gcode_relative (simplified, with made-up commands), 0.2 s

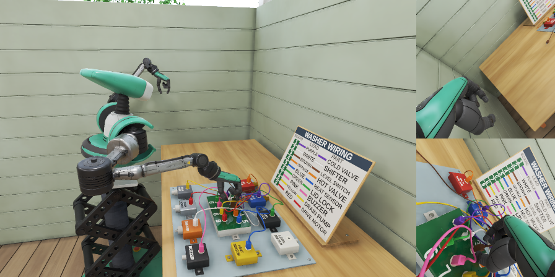R 333 -537 75, 10 -27 -96, 99 -2 11, 14, tips 19 27 124, 15 68 124, 7 44 74, -10 41 64, -22 39 59. L 423 386 380, 0 -1 -100, -85 52 0, 16, tips 15 -25 124, 16 -68 125, 7 -43 74, -10 -40 65, -21 -39 60. Base. Camera -155 -1183 594, 48 82 -32, 86 -51 0

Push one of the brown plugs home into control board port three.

T1 G91 G1 X-0.3 Y-2.1 Z5.4 A3.3 B3.6 C-0.5 S12.7
T1 M100 (thumb) -3.3 2.5 -0.1
T1 M100 (index) -0.1 -1.0 0.0
T1 M100 (ring) 0.0 -0.1 1.5
T2 G91 G1 X0.0 Y0.0 Z0.0 A0.0 B0.0 C0.0 S15.4
